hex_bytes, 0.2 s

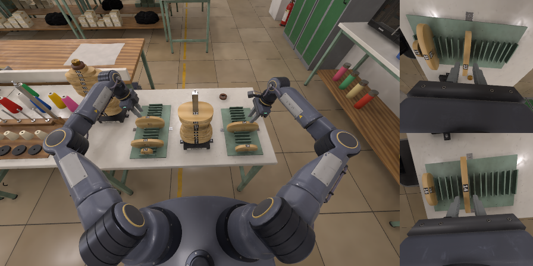R 277 655 541, -26 97 -1, -3 0 100, 31. L -325 641 566, 26 97 1, -3 0 100, 31. Base. Camera 788, 0 83 56, 100 0 0

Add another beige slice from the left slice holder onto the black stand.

800800800800800800B7F7CF7FA89F800800800B81800800800
